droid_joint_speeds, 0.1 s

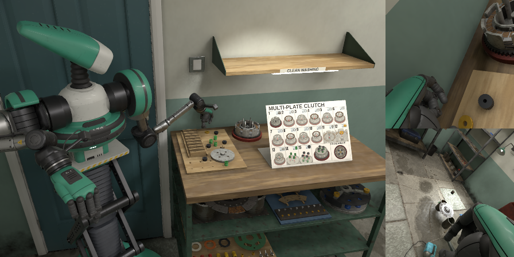R joints 112 71 -97 124 69 -63 48, 485 -203 278, 13 2 -99, 97 21 13, 5, tips 15 32 125, 16 61 126, 7 43 74, -10 40 66, -21 39 59. L joints -14 9 88 110 2 -85 27, -31 701 49, -1 0 -100, 33 -94 -1, 23, tips 16 -20 106, 16 -73 107, 6 -43 74, -10 -40 66, -21 -39 60. Torso joints 314. Base. Camera 1076 -389 801, -67 59 -44, 66 75 0

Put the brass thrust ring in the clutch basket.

[0.00, 0.01, 0.00, 0.00, 0.00, 0.00, -0.01, 0.95, 0.000, 0.000, 0.000, 0.000, 0.000, 0.000, 0.000, 0.000, 0.000, 0.000, 0.000, 0.000, 0.000, 0.000, 0.000, 0.00, 0.00, 0.00, 0.01, 0.00, 0.00, 0.00, 0.76, 0.000, 0.000, 0.000, 0.000, 0.000, 0.000, 0.000, 0.000, 0.000, 0.000, 0.000, 0.000, 0.000, 0.000, 0.000, 0.000, 0.000, 0.000, 0.00]
